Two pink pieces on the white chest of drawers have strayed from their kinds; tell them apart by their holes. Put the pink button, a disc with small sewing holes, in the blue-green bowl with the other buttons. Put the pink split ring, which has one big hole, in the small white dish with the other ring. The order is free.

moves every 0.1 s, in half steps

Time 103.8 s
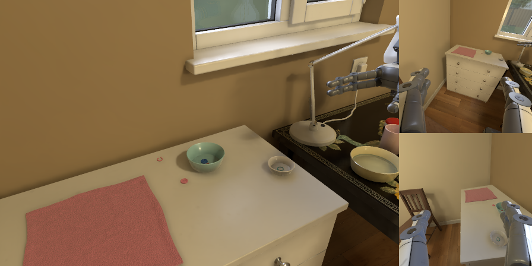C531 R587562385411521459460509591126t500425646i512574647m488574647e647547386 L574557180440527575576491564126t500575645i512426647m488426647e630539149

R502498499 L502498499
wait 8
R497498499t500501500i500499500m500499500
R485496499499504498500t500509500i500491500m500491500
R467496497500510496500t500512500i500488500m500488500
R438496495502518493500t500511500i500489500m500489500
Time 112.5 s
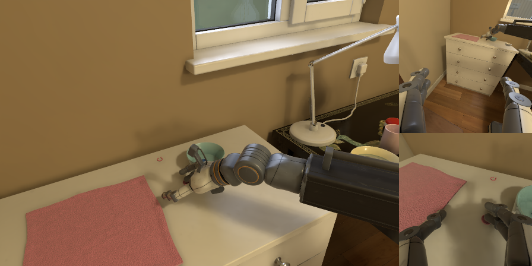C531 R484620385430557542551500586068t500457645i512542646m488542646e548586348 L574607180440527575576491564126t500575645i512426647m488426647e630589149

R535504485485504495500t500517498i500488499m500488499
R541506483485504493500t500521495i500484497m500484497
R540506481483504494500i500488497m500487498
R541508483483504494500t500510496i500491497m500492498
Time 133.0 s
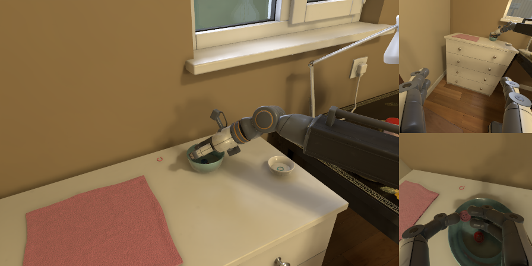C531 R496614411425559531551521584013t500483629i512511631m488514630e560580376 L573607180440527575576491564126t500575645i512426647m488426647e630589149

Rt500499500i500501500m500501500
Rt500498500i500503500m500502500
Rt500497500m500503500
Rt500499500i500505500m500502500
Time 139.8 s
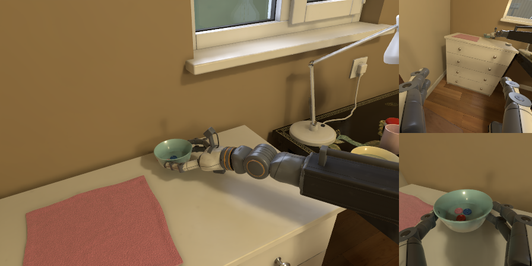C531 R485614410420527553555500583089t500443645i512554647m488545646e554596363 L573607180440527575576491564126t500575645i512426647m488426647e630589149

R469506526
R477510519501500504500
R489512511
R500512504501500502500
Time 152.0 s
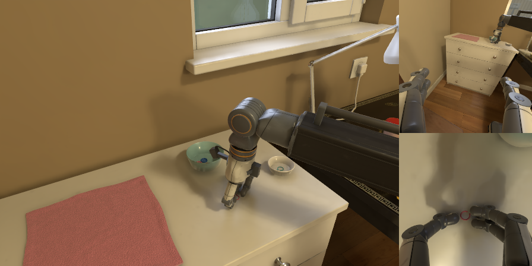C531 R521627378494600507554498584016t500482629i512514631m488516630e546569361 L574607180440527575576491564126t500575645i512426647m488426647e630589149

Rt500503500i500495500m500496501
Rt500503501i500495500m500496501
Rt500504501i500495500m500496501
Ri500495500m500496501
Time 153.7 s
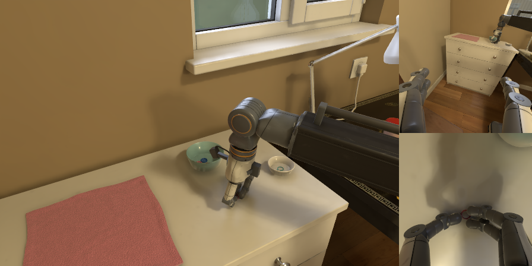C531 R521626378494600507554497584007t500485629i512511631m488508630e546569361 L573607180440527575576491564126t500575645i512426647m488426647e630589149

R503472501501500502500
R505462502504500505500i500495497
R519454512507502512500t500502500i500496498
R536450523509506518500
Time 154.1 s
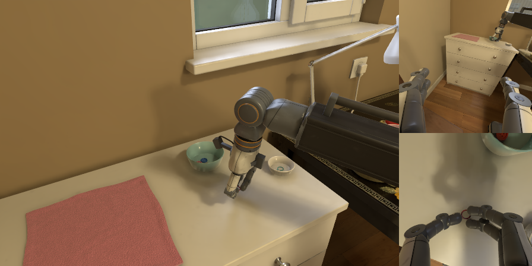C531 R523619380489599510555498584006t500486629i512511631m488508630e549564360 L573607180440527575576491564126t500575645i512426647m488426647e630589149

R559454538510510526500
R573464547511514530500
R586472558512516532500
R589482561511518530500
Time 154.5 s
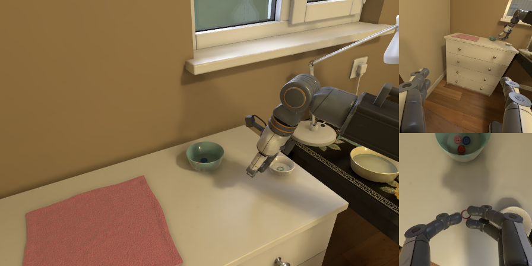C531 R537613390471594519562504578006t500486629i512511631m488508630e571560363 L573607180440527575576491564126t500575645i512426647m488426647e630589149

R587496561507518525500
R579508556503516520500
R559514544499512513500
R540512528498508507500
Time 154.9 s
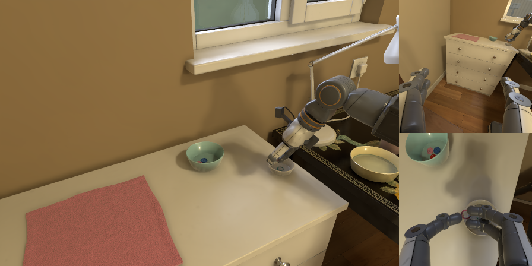C531 R551614401461589523569511572006t500486629i512511631m488508630e590564368 L574607180440527575576491564126t500575645i512426647m488426647e630589149

R520506514
hold
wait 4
R501498497
hold
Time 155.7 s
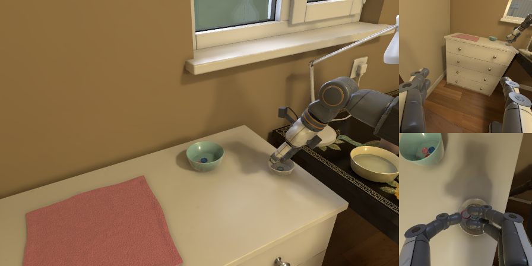C531 R552615402461589524570511571006t500486629i512511631m488508630e593565369 L573607180440527575576491564126t500575645i512426647m488426647e630589149

hold
hold
R501506497
R500514496
R500520496t500501499i500496497m500500499
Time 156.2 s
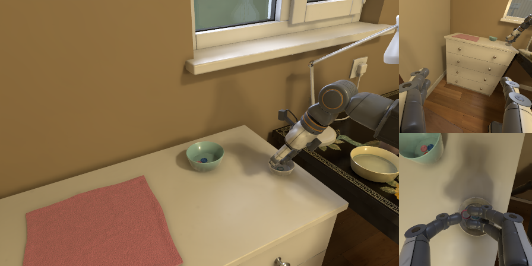C531 R552617401461589524570511571006t500486629i512511631m488508630e593567369 L573607180440527575576491564126t500575645i512426647m488426647e630589149

R501518497i500497498m500500499
R502512499t500501500i500499499m500499500
Rt500499500i500503501m500502501
R502498499t500497501i500507501m500507501
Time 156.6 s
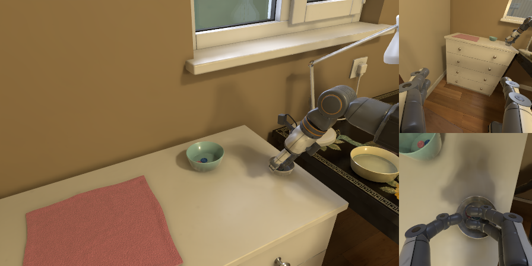C531 R552620401461589524570511571005t500486629i512510630m488507630e593569368 L573607180440527575576491564126t500575645i512426647m488426647e630589149

hold
Ri500503500m500506500
hold
hold
hold
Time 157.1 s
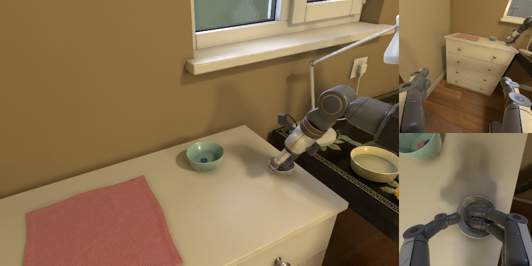C531 R552620401461589524570511571015t500483630i512515631m488515630e593569368 L573607180440527575576491564126t500575645i512426647m488426647e630589149

hold
R502480499
R503460497t500497499i500504499m500504500
R511436489t500488501i500512500m500512500
R521424477t500482503i500520505m500520505
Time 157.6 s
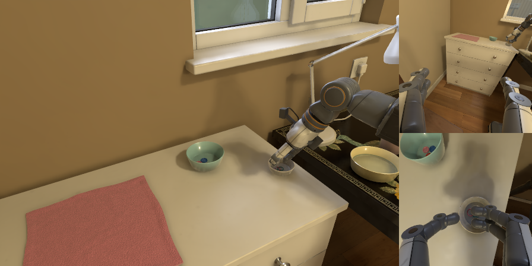C531 R553613400461589524570511571022t500480630i512519631m488519630e593564368 L573607180440527575576491564126t500575645i512426647m488426647e630589149

R539414462t500481510i500526516m500525516
R551412449t500475515i500528515m500527515
R556414445t500473512i500526509m500526510
R553420448t500471506i500526502m500526502
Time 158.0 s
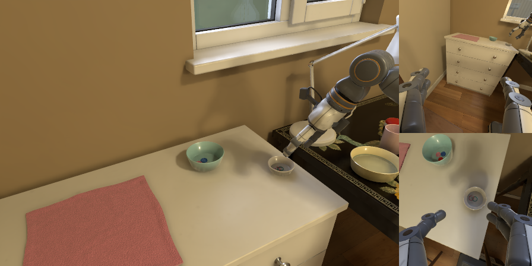C531 R562596391461589524570511571083t500451644i512551647m488551646e602550359 L573607180440527575576491564126t500575645i512426647m488426647e630589149

R543438461t500476501i500518501m500519501
R530456472t500484500
R514478486t500491499i500508499m500508499
hold
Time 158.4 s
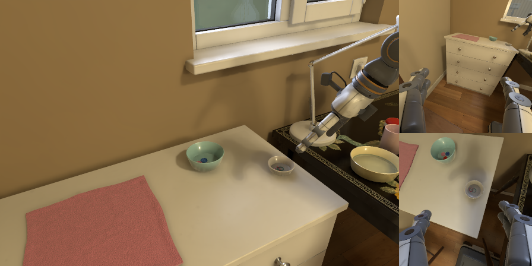C531 R569587385461589524570511571126t500426646i512570647m488571647e607543354 L574607180440527575576491564126t500575645i512426647m488426647e630589149

R502498499t500499500m500503500
Ri500502500
hold
hold
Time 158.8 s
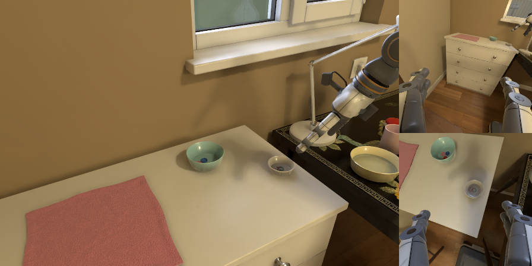C531 R569587385461589524570511571126t500425646i512575646m488574647e608543354 L573607180440527575576491564126t500575645i512426647m488426647e630589149

hold
hold
hold
hold
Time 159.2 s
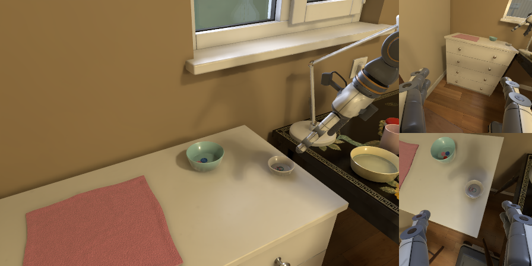C531 R569587385461589524570511571126t500425646i512574646m488574647e607543354 L573607180440527575576491564126t500575645i512426647m488426647e630589149

done
